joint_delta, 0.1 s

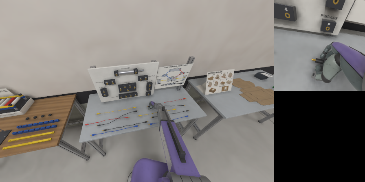R joints -8 65 149 41 -29 -17, 719 189 -3, -2 45 -89, 100 7 1, 12, tips 18 26 104, 18 69 105, 6 36 87, -9 31 78, -19 32 70. Torso joints 697. Base. Camera 36 189 920, 70 15 -70, 21 -98 0

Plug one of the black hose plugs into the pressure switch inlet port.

R500498501500499501498t500502500i500498501m500500500r500500500l502500500
